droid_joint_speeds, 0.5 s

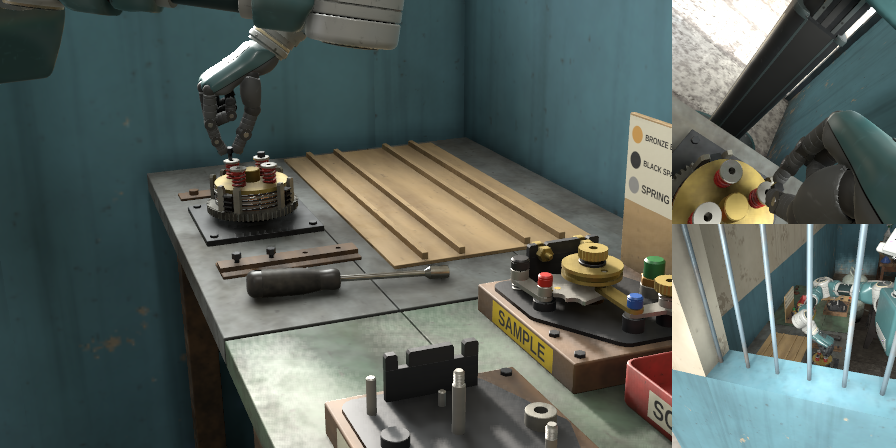R joints 79 44 -91 117 119 -88 -94, 312 -73 100, -5 2 -100, -97 25 5, 0, tips 16 38 124, 16 58 125, 7 45 63, -10 42 56, -22 42 51. Torso joints 670. Base. Camera -208 -1208 411, 49 81 -33, 85 -52 -3

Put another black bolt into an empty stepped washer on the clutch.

[0.00, 0.00, 0.00, -0.02, 0.00, -0.01, -0.01, 1.00, 0.000, 0.000, 0.000, 0.000, 0.000, 0.000, 0.000, 0.000, 0.000, 0.000, 0.000, 0.000, 0.000, 0.000, 0.000, 0.000, 0.000, 0.000, 0.000]
